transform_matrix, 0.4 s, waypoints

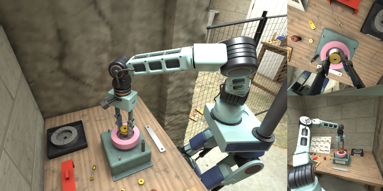R 532 116 988, 1 1 -100, 85 -52 1, 39. Base. Camera 474 648 1527, -3 -82 -58, -100 4 0
matrix: 0.522 0.853 0.011 0.532 0.853 -0.522 0.009 0.116 0.013 0.005 -1.000 0.988; gripper: 0.039
base: 0.000 0.000 0.000

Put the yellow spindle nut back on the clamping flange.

matrix: 0.997 0.080 0.000 0.532 0.080 -0.997 0.012 0.116 0.001 -0.012 -1.000 0.986; gripper: 0.028
